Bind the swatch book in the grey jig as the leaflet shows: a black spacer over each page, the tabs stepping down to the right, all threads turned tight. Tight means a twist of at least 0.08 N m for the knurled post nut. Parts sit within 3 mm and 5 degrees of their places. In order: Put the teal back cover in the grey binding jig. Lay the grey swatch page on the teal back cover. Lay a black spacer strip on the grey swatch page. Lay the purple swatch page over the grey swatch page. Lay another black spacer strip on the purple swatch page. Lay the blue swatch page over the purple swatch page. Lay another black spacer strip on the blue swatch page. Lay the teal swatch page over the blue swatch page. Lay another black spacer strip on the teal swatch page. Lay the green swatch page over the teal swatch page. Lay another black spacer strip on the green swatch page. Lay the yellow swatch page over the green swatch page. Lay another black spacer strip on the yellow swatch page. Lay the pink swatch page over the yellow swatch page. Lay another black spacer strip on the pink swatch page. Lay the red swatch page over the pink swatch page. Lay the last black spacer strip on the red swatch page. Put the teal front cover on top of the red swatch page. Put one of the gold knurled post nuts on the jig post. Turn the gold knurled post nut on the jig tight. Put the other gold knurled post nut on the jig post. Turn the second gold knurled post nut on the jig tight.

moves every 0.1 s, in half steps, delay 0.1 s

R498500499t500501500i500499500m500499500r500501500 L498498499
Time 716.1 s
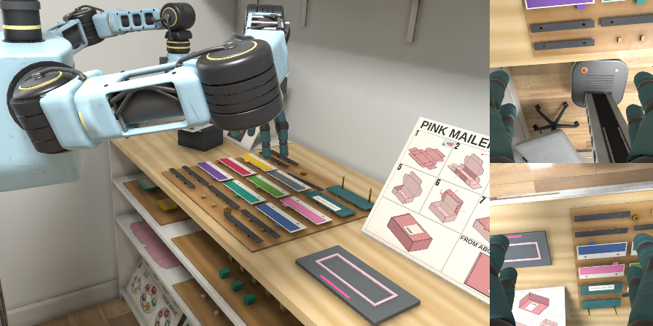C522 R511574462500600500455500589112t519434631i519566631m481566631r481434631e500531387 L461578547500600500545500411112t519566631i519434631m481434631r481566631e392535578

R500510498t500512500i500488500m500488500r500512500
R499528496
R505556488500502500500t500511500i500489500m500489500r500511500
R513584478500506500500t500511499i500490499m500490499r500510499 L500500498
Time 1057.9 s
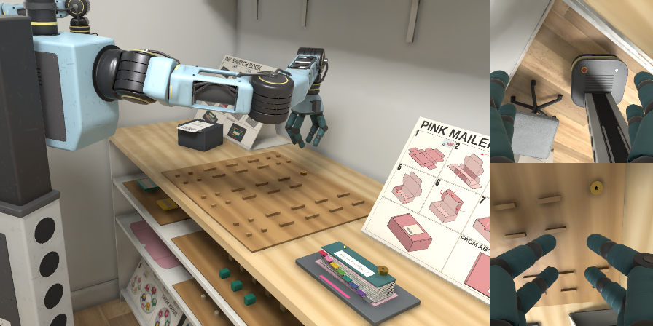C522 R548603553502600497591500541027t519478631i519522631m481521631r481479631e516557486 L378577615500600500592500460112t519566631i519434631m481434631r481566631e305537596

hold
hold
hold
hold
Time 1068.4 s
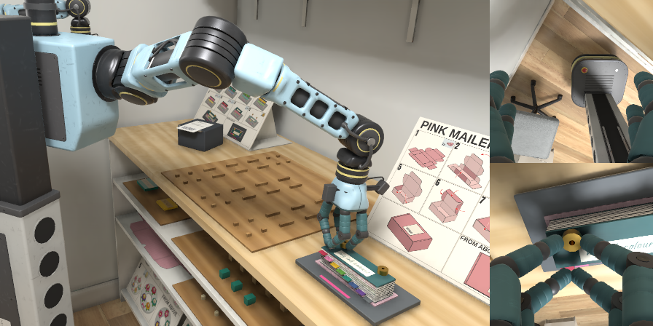C522 R552620447492600498527500404014t518486630i519516631m481506628r481494628e489529440 L378578616500600500592500460112t519566631i519434631m481434631r481566631e305537596

R501500520500650500500t500505498r500502499
R505500519500652500500i500491497m500498499
R509500518500652500500
R510500516500644500500
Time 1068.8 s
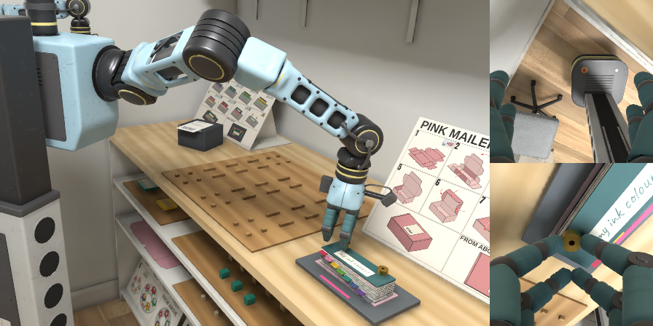C522 R552620451493600504450500413014t518485630i519515631m481507628r481493628e490527442 L378578616500600500592500460112t519566631i519434631m481434631r481566631e305537596

R509500510500606500500t500506498i500490497m500497499r500503499
R503498505500564502500t500507498r500504499
Ri500489496m500496498
hold
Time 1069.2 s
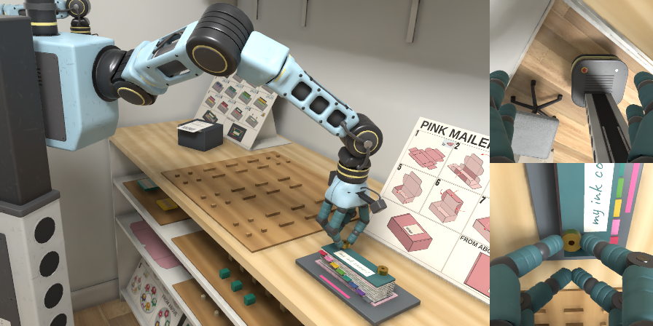C522 R554620453496600507412500452014t518485630i519515631m481507628r481493628e491525444 L378578616500600500592500460112t519566631i519434631m481434631r481566631e305537596

Rt501506498i499491497m500497499r500503499
hold
Rt500504499i500494498m500499500r500501500
Rt500501500i500498500m500499500
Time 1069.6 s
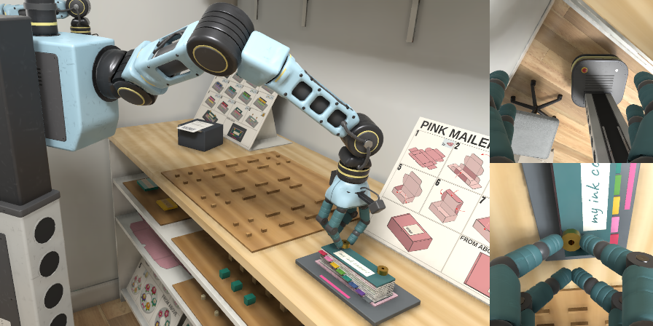C522 R554620453496600507411499455014t519485631i519515631m481507629r481493629e491524445 L378578616500600500592500460112t519566631i519434631m481434631r481566631e305537596

R498500499t499499500i500501500m500501500r500499500
Rt500497500i500503500m500503500r500497500
Rt500495500i500505500m500505500r500495500
Rt500494500i500506500m500510501r500489501
R498498499500500498500t500497500i500503500m500510502r500489502
Rm500509502
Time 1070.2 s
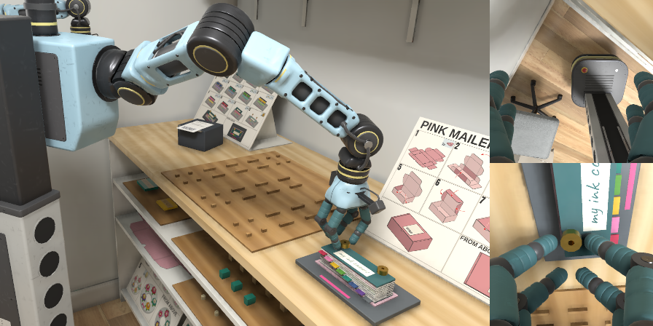C522 R554620453496600507411499454026t518479631i519521631m481514629r481486629e492525445 L378578616500600500592500460112t519566631i519434631m481434631r481566631e305537596

R498498499500492498500r500495501
R493498496500456500500
R487498491500412500500m500502500r500498500
R486498485500376500500
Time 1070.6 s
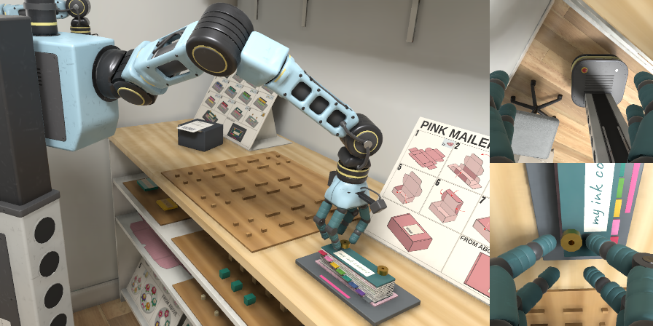C522 R554620452495600506416500445027t518479631i519521631m481520631r481480631e491525444 L378578616500600500592500460112t519566631i519434631m481434631r481566631e305537596

R485498481502358500500
R488498478502350500500
R492498477500348500500
R496498476500348500500
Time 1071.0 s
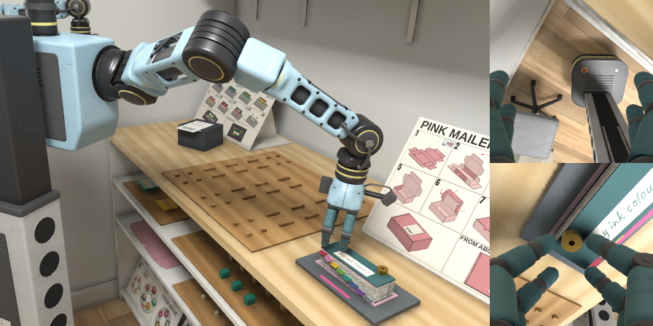C522 R552620450492600502475500403026t518479631i519521631m481521631r481479631e490527442 L378578616500600500592500460112t519566631i519434631m481434631r481566631e305537596

R500498477500348500500
R505498478500348500500
R510498481500348500500
R514498482500348500500
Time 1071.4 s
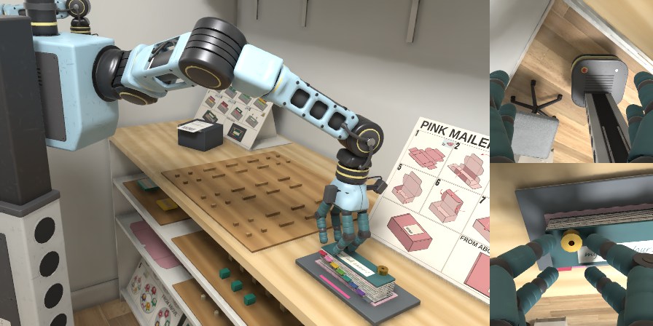C522 R552620446493600496553500415026t518479631i519521631m481521631r481479631e489530440 L378578616500600500592500460112t519566631i519434631m481434631r481566631e305537596

R517498485500348500500
R518498491500348500500
R519498495500348500500
R518498499500346500500
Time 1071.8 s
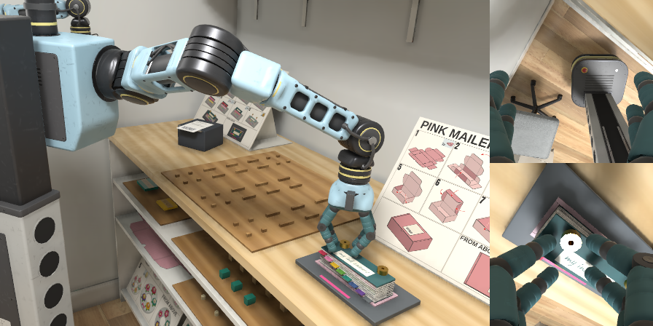C522 R555620444498600492598500479026t518479631i519521631m481521631r481479631e488532438 L378578616500600500592500460112t519566631i519434631m481434631r481566631e305537596

R519498503500346500500
R518500508500346500500
R516500512500348500500
R512500515500348500500
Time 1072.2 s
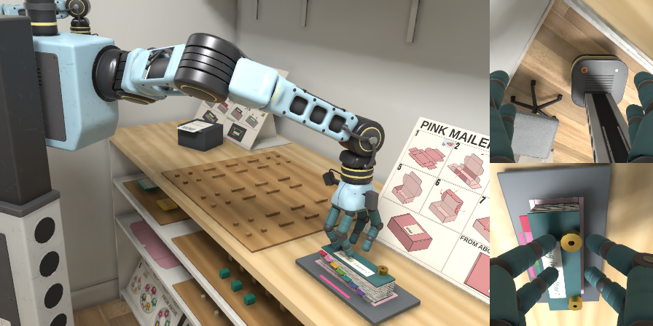C522 R559620445504600493582500557026t518479631i519521631m481521631r481479631e487535436 L378578616500600500592500460112t519566631i519434631m481434631r481566631e305537596

R509498518500348500500
R505498519502348500500
R501500520502346500500
R497500521502346500500
